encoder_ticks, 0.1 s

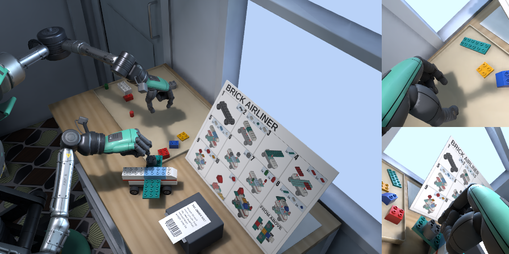R joints 61 13 -68 115 -13 -87 59, 531 86 936, 58 3 -82, 80 19 57, 0, tips 21 44 80, 17 48 125, 6 44 75, -10 40 66, -22 39 60. L joints 95 65 -78 109 56 -83 68, 572 298 931, -1 -1 -100, -91 -41 2, 27, tips 15 -18 124, 15 -76 125, 6 -43 74, -10 -40 66, -21 -39 59. Torso joints 187. Base. Camera 622 -628 1717, 4 72 -69, 100 -6 0
2739,2191,1278,3352,1901,1056,2714,0,21,44,80,17,48,125,6,44,75,-10,40,66,-22,39,60,3128,2785,1164,3283,2686,1105,2819,27,15,-18,124,15,-76,125,6,-43,74,-10,-40,66,-21,-39,59,187,0,0,2048

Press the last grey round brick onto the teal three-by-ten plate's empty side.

2740,2192,1279,3352,1903,1057,2713,0,21,44,80,17,48,125,6,44,75,-10,40,66,-22,39,60,3122,2816,1172,3217,2678,1110,2807,27,15,-18,124,15,-76,125,6,-43,74,-10,-40,66,-21,-39,59,186,0,0,2048
